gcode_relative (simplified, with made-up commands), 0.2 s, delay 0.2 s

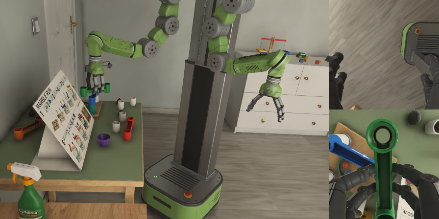R 483 -314 139, 0 0 -100, 24 97 0, 18, tips 18 -17 145, 18 17 145, -18 17 145, -18 -17 145. L 122 446 164, 0 0 -100, 0 -100 0, 126, tips 18 74 147, 18 -74 147, -18 -74 147, -18 74 147. Base. Camera 1406 772 688, -75 -52 -41, -60 79 9

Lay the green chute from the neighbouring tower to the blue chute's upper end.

T1 G91 G1 X-2.1 Y-39.1 Z4.9 A0.1 B0.4 C-10.6 S3.7
